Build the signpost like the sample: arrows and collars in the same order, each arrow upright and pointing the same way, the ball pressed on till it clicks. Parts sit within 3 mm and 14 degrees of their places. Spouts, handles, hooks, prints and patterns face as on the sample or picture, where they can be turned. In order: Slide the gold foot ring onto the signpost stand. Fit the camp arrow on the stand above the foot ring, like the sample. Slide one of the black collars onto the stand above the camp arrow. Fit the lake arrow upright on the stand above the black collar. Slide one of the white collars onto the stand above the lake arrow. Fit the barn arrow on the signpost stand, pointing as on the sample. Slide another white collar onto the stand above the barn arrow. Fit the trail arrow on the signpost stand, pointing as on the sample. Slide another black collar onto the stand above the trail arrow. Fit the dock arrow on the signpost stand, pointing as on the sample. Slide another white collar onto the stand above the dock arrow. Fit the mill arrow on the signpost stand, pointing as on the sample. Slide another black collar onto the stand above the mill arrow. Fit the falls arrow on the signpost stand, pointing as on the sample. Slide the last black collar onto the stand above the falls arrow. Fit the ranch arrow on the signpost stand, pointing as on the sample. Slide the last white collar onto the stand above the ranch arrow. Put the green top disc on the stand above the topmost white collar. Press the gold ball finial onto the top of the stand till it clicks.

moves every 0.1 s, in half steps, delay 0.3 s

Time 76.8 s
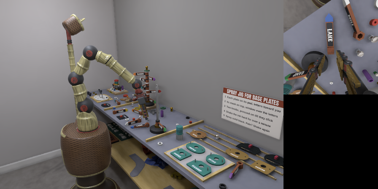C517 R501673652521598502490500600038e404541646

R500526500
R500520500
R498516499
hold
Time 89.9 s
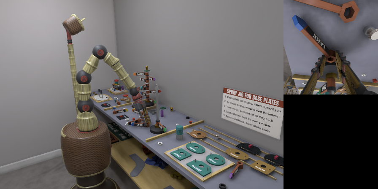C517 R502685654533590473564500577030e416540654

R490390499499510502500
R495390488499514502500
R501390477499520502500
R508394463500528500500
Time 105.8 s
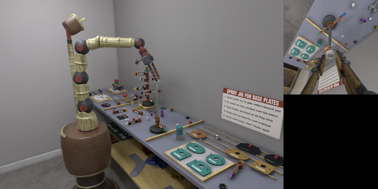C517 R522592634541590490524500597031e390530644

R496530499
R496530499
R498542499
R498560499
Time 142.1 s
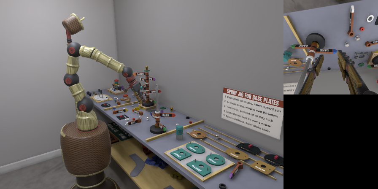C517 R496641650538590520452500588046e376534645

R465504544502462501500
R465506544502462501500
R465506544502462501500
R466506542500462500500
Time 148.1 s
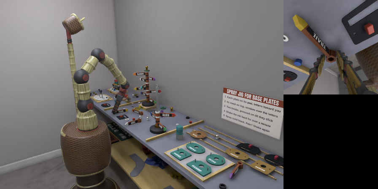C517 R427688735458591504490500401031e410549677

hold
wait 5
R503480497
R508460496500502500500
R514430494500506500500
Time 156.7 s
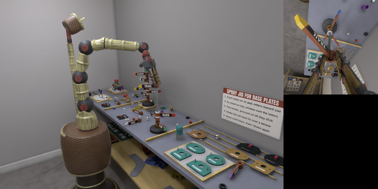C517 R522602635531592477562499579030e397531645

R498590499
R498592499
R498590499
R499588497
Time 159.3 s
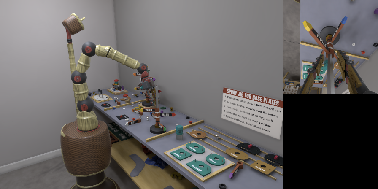C517 R518635641531592477560499580044e398534646

R579528548500464500500
R585534550501462498500
R587536550501462498500
R587536550501462496500
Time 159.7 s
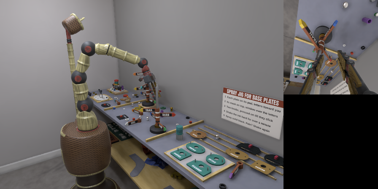C517 R527631652535592483544500590048e407535649

R589536549501462496500
R589536549501462496500
R589538551501462496500
R587538550501462496500
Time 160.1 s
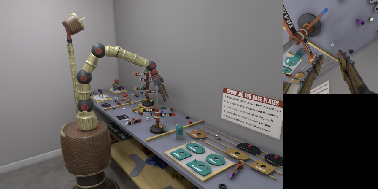C517 R546640663539592493518500598048e424541652

R587538550501460496500
R588538548502462494500
R584544547502464494500
R579552543501468496500
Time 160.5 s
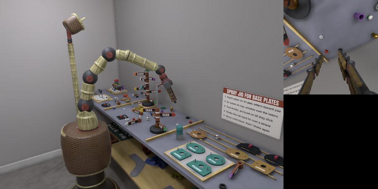C517 R565648673540592504491500600048e442550655

R566568535501474496500
R550580526501482496500
R533576516503490497500
R520562510
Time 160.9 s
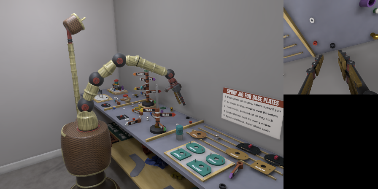C517 R583659683539591514467500594048e459563658

R511542505501498498500
R505526504
R500510500
hold
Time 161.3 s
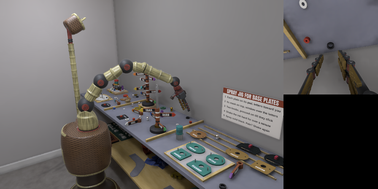C517 R590674687538591517460499592048e467572659

R499496497
hold
R498500499
R500506500
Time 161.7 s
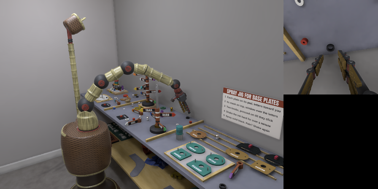C517 R590677687539591517460500592048e467573659

R502518501
R506532502
R507542504
R505538504
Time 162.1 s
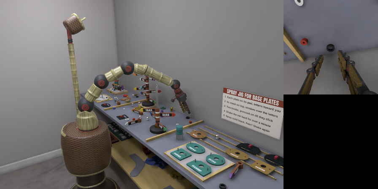C517 R591678687539591517460500592048e468575659

R504528501
R502516501
R502510501
R500502500
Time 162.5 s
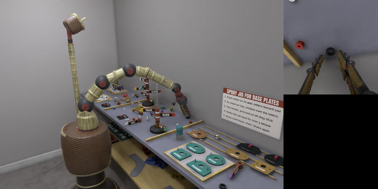C517 R592687688539591517460500592048e472579660

hold
R498500499500500500479
hold
hold
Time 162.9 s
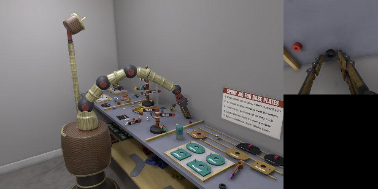C517 R593689688539590517460500592048e472581660

hold
hold
hold
hold
hold
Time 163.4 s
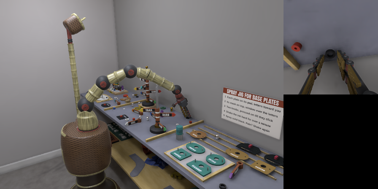C517 R593689689539591517460499592039e472581660

R497500497500500500493
R497500497500500500504
hold
hold
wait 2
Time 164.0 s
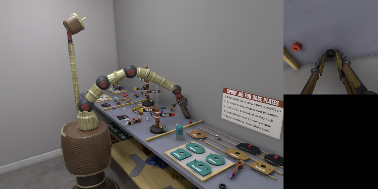C517 R593689688539590518460499592032e472581660

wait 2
R495484496
R489464495
R484430491
R476408488500502500500
R468396482
R463398476500502500500
R459400470500504500500
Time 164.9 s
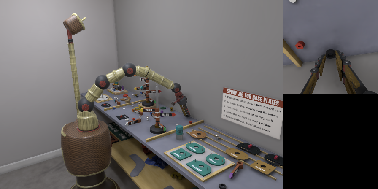C517 R591680687539590517460500592032e467573659

R453404464499506502500
R446410458499506502500
R443414455499508502500
R440420452499510502500
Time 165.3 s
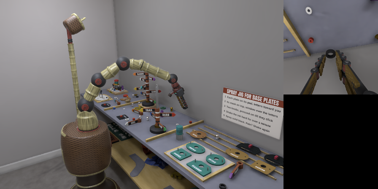C517 R584662683540590517462500592032e458563656

R436422449499510502500
R435426446499510502500
R435424446499508502500
R437424447499508502500
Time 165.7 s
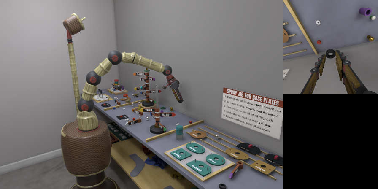C517 R570642673541590514468500595032e440548651

R437422447499510502500
R438422449499510502500
R440420450499508502500
R442418452499508502500
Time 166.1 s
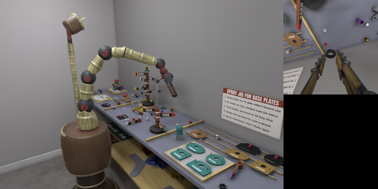C517 R559628663542590512473500596032e428541648

R442416452499508502500
R442416452499506502500
R444414451499506502500
R442420450499512502500
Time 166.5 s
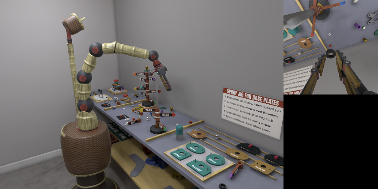C517 R544610652542590509480499598032e410534645

R440430450498516499500
R441450454498518499500
R447468460499518502500
R467490473499514502500
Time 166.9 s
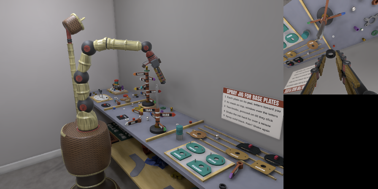C517 R532594642542590506487499599032e397531644

R484506484499508502500
hold
hold
hold
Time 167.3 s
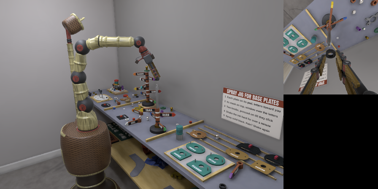C517 R523589635543590501497500600032e390531644

hold
hold
hold
R498512499
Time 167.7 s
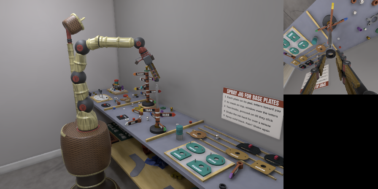C517 R523590634542591501498500600032e390531644

R498526499
R498534499
R496532499
R496532499
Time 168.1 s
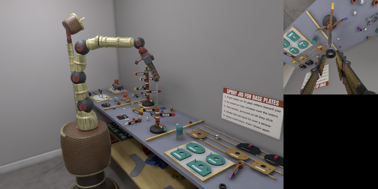C517 R523592634542591501498500600032e390531644

R496532499
R498534499
R498538499
R498558499
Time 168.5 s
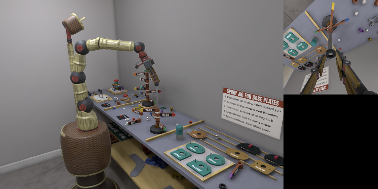C517 R523599634542591501498500600032e390531644

R498576499
R498590499e521502498
R496594499e522502496
R496594499e526506498
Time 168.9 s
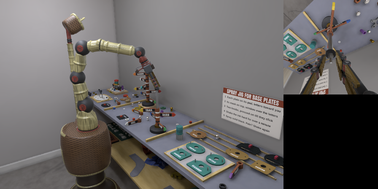C517 R523610634542591501498500600032e392532644

R496590499e530510497
R498570499e528508496
R498552499e524506497
R496534501e518504497
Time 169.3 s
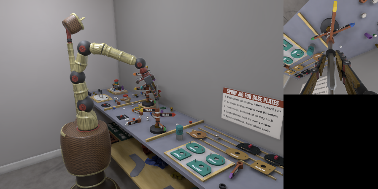C517 R523631634542591501498500600032e397533643

R496520501500500500514e513504498
R498508499e509502499
Re506502500
hold
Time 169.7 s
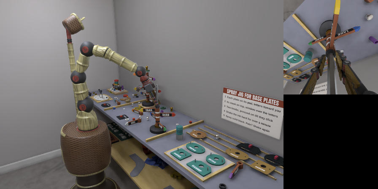C517 R523642634542591501498500600032e400534643

hold
hold
hold
hold
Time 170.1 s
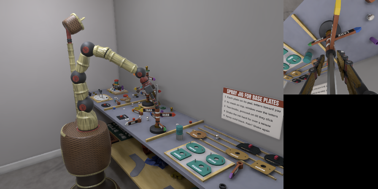C517 R523643634542591501498500600046e401534643

R485486502
R468472502
R442454511
R422444522500502500500
R413450542500506500500
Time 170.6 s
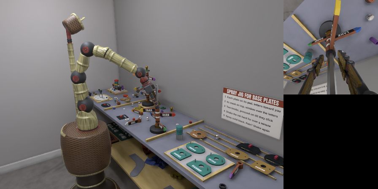C517 R522641634542591501498500600046e397534643

R419466565500508500500
R429490585500508500500
R441506595500508500500
R448514599500510500500
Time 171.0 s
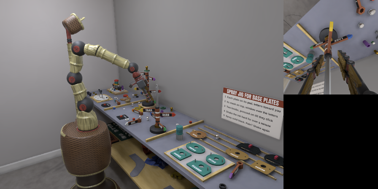C517 R506631641543590500501500600046e377532645

R449514602502510501500
R447514601502510501500
R446514600502510501500
R447516603503510499500
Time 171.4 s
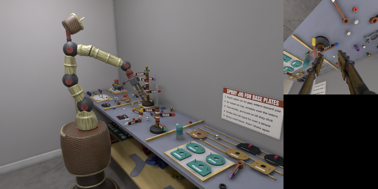C517 R494633661544590496508501600046e369533641

R449516603503508499500
R449514602502508501500
R447516601504510501500
R447516601502510501500
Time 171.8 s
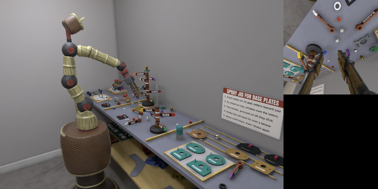C517 R483636682544589492516501599046e372534637

R447514601502510501500
R447516601502510501500
R447516601502510501500
R447516601502510501500
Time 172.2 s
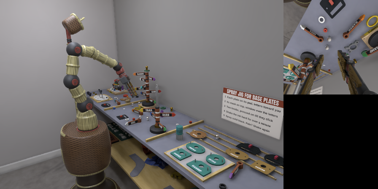C517 R472640704544589489524501597046e380534642

R447516601503508499500
R447516601503508499500
R446514600502510501500
R446514600502510501500
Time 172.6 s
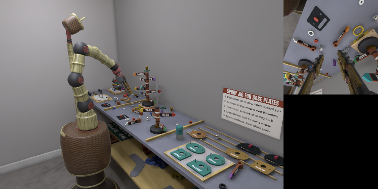C517 R462643725544589485531501595046e388535655

R447516601502510501500
R447516601500510500500
R447516601500510500500
R447516601503510499500
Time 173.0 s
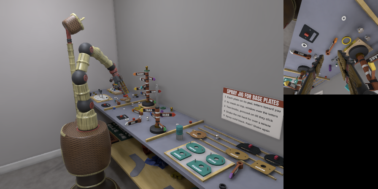C517 R451647747543588482538500592046e392539673

R447516601503510499500
R446514598502510501500
R448516599500510500500
R451520598501510498500
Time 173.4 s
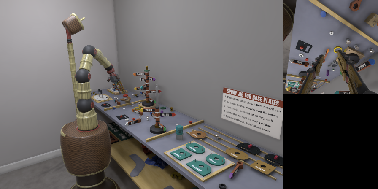C517 R440650768542588478545500589046e392546693

R452528592501508498500
R464550575502508501500
R479570554502506501500
R496578526
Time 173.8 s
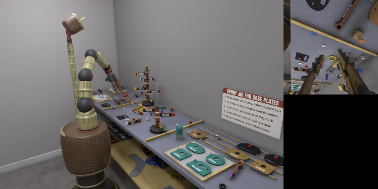C517 R430655790541587474552501585046e390557712

R505570506
R508550496503500499500
R504530495
R501512496
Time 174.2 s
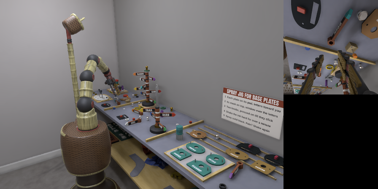C517 R426669800540587473555501583046e390567723

hold
hold
hold
hold
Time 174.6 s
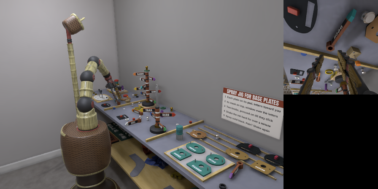C517 R427675799541587473555500583046e390568724

hold
R499494497
hold
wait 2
R502506494
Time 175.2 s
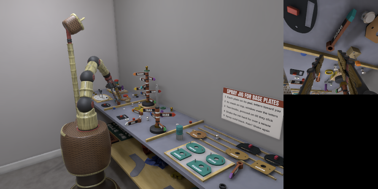C517 R427675799541587473555500583046e390568724

R504518493
R507532492
R507540492
R507536492
R506528494
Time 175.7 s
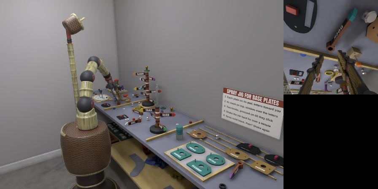C517 R428678799540587473555500583046e390570725

R504518495
R502512494
hold
hold
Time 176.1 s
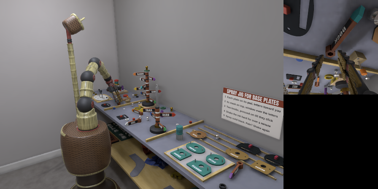C517 R430686798540587473555500583046e391572726

hold
R499496497500500500475
Re503500511
hold
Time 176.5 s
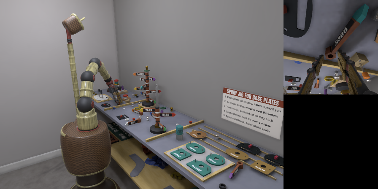C517 R430687798541587473555500583046e391572726

hold
hold
hold
hold
